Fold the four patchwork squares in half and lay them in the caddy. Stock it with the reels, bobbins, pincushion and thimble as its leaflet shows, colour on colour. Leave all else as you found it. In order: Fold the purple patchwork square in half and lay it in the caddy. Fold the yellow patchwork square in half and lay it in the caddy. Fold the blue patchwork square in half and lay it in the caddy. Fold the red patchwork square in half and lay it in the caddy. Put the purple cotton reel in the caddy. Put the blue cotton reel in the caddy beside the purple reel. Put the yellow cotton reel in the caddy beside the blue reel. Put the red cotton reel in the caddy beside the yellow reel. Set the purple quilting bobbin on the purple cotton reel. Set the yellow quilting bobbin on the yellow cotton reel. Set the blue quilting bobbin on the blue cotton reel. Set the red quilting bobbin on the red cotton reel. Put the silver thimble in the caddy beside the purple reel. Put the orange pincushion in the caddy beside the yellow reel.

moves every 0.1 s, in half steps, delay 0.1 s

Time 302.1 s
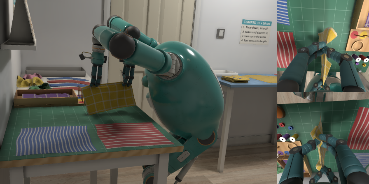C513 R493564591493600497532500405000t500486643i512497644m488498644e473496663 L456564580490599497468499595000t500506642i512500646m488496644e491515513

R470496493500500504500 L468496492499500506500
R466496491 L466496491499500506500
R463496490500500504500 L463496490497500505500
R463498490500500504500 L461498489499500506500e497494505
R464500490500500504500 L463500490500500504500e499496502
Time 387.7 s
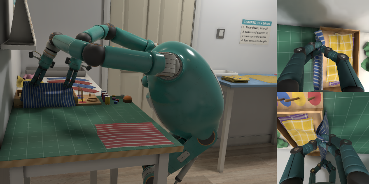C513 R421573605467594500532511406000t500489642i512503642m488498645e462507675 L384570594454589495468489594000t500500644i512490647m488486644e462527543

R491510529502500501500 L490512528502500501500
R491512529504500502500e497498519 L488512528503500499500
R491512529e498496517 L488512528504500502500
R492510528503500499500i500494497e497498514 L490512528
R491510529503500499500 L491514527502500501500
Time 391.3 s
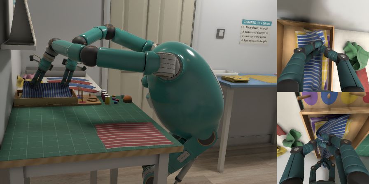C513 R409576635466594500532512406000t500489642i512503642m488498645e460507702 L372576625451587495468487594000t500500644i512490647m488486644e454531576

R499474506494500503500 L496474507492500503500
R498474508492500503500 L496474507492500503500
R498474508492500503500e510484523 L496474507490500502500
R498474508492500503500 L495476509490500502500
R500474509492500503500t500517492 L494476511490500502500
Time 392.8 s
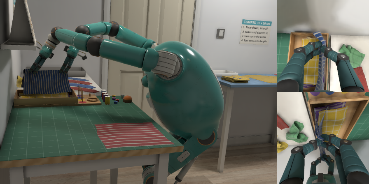C513 R407562640461590483532496405000t500490643i512503642m488499646e465503717 L370562631450584480468503595000t500500644i512490647m488486644e457523596

hold
hold
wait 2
R500500504504500500500 L495502504504500502500
R497502510506500501500 L495502509505500503500
R497504514508500502500 L495502513508500502500
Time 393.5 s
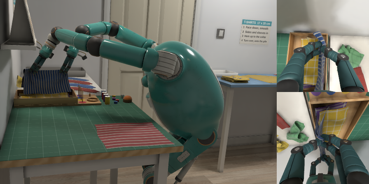C513 R407562641461591485533499405000t500490643i512503642m488499646e465503716 L370562632449584482468501595000t500500644i512490647m488486644e457523596

R495506518512502504500 L494500515512500504500
R497508514512502504500 L494500515512500504500
R498510508507500504500 L495502509508500502500
R501510503504500502500 L497504501
R503510495 L501506494
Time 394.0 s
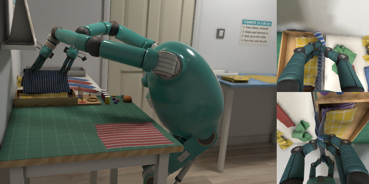C513 R406564645458590492532506405000t500490643i512503642m488499646e465503716 L369562635447584488468494595000t500500644i512490647m488486644e457523595

R506512485501500498500 L504508484
R508512480499500497500e497498485 L505510478498500499500
R507510479 L505510478
R507506481496500498500 L506508480498500499500
R507506481497500496500 L505506478496500498500
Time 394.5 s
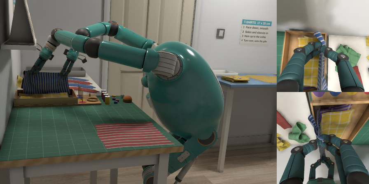C513 R407566640459591491532505405000t500490643i512503642m488499646e464503712 L371564630447584486468495595000t500500644i512490647m488486644e456524587

R508506480497500496500 L506506480496500498500
R507506479497500496500 L504506479496500498500
R507506481496500495500 L505506478496500498500
R507508483496500495500 L506508480497500496500
R507508481496500495500 L506508480496500495500
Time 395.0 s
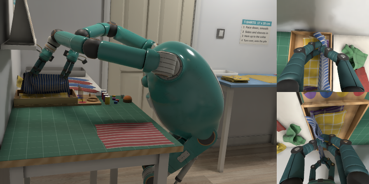C513 R409567635462592488532501405000t500490643i512503642m488499646e463504710 L372565625449584484468499595000t500500644i512490647m488486644e455524583

R507510481 L505510482495500497500
R507510483496500498500 L505512482495500497500
R507512483495500497500 L505514482
R506514485496500495500 L504514484497500496500
R505514487496500495500 L504514484495498497500
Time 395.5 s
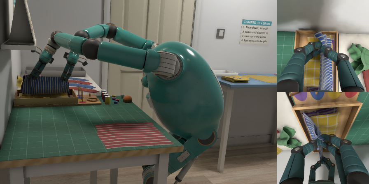C513 R411570630466593484532496405000t500490643i512503642m488499646e461507707 L374568620452585480468504595000t500500644i512490647m488486644e455525579

R504512488 L503512486495498497500
R505510491496500498500 L501510489
R504508493 L501506494498500499500
L500504496
hold
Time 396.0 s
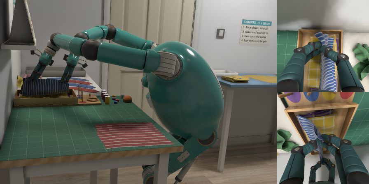C513 R411572628467593482532493406000t500490643i512503642m488499646e460508707 L375570618453585478468507594000t500500644i512490647m488486644e455526578

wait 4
R501504498 L498504499
R501506498499500497500 L498508499498500499500
R502510496497500496500 L499514497499500497500
R503512495497500496500e499502497 L499518497499500497500
R504516493497500496500 L499520497497500496500
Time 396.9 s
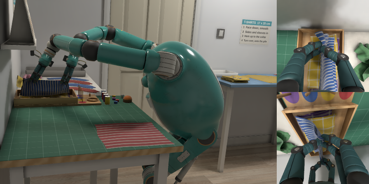C513 R412574627469593481532491406000t500490643i512503642m488499646e460509706 L375572618454586477468508594000t500500644i512490647m488486644e455527579

R504518493497500496500 L500522496496500495500
R502518492498500495500 L501522494
R503518490498500495500 L502522492497500496500
R505518487497500496500 L501520489496500495500
R505518487497500496500 L503520490496500495500
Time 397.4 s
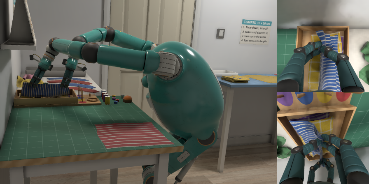C513 R412579624473594479532488406000t500490643i512503642m488499646e459512704 L375578616458587474468513594000t500500644i512490647m488486644e454529580

R504518488497500496500 L502520488497500496500
R504518488497500496500 L503520486497500496500
R504518488498500495500 L503518486497500496500
R504516488 L502518488497500496500
R506516489499500497500 L504518488497500496500
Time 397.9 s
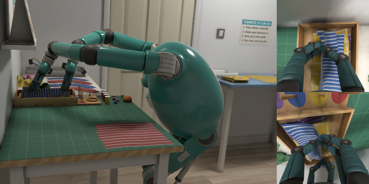C513 R413583621476594477532485406000t500490643i512503642m488499646e458515702 L376583612461588471468517593000t500500644i512490647m488486644e454531579

R506516489497500496500 L504518488496500498500
R504516488497498496500 L503516490
R503514490497498496500 L503514490498500499500
R504510493499500497500 L502512492
R503506495 L501508494
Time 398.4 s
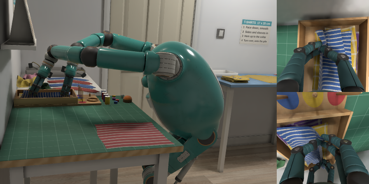C513 R414587619479595475532483407000t500490643i512503642m488499646e457518700 L377587610462587470469519593000t500500644i512490647m488486644e454533577

R501504498
hold
hold
hold
L500500500501502498500
L499500502502506496500
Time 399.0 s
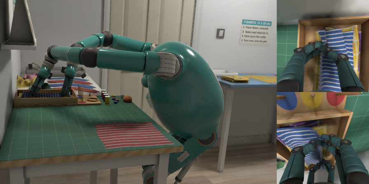C513 R414587618479595476532483407000t500490643i512503642m488499646e457518700 L377587609462588470469519593000t500500644i512490647m488486644e454533576

L497500501504510497500
L499500502505514496500
L499502502505520494500
L497502501505522494500
L499502502504518493500
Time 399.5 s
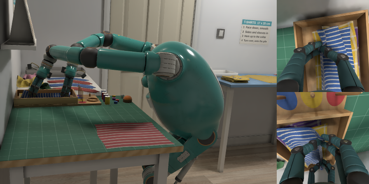C513 R414587618479595476532483407000t500490643i512503642m488499646e457518700 L377588610463591480485516598000t500500644i512490647m488486644e454533572

L499500502503516495500
L499500502502512496500i500524489
L497502501502508496500
hold
L500500500t500479487
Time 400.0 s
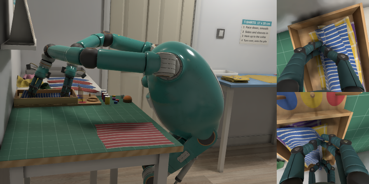C513 R414587618479595476532483407000t500490643i512503642m488499646e457518700 L377588611465593485495514599000t500500644i512491647m488486644e454534571

hold
hold
Lm500509496
Rt500514493i500496498m500487492 L499500497498488504500t500483489i500520490m500507497
R502502501t500503498i500505501m500502497 L501500494496476507500t500499497i500507496m500501500
R503504499t500492502i500515504m500518501 L504502493494472508500t500517501i500493499m500494503
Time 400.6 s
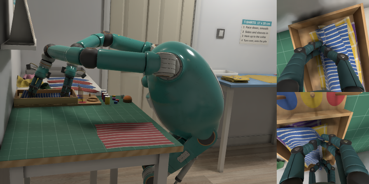C513 R414587618479595476532483407000t500490643i512503642m488499646e457519700 L377588610465592482488515598000t500500644i512490647m488487644e454534572

Rt500488503i500517504m500522501 L503502490494474508500t500522502i500488499m500492503
R500500496t500486503i500514503m500520501 L503502490496480507500t500522502i500486500m500492503
R500500496t500493502m500510501 L505502491498486504500t500511501i500492501m500496501
R501500494i500503501 L505500491499492502500t500503500
R501500494e501494494 L503500490t500499500
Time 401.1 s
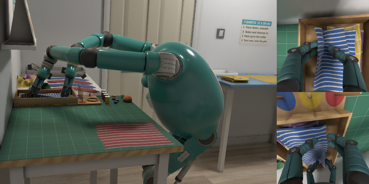C513 R415588618479595476532483407027t500477645i512521646m488522646e456519699 L378588607464589472469517593028t500524645i512478647m488479647e454533573

R501498494t500501500e501494494 L504500488
R503496495e500498496 L503498490
R503496495e500498496 L504496493
R501492494e501494494 L503490495
R501488494 L503488495502500501500
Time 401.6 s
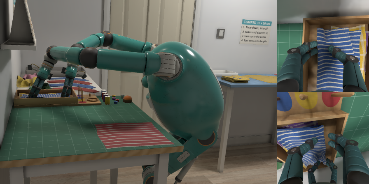C513 R415587616479595476532483407027t500478646i512522647m488522647e457517698 L379587605464589471468517593027t500523645i512478647m488479647e454533570

R505488496504500500500 L504488493504500502500
R505478494 L504478493504500502500
R506474492504500502500 L507474495504500500500
R508470493505500503500 L508470493506500501500
R511468492508500502500 L510468494508500502500
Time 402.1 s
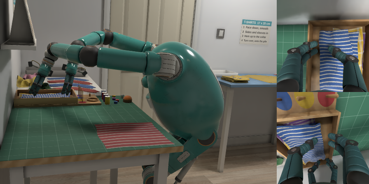C513 R416582614478595479532486406027t500478646i512522647m488522647e458514695 L380582603463589474468514594027t500523645i512478647m488479647e455530565

R511470492510500503500 L509468491510500503500
R509474491510500503500 L509472491510500503500
R506478492508500502500 L509480491
R507484495 L507486495504500502500
R504492497502500501500 L504492497
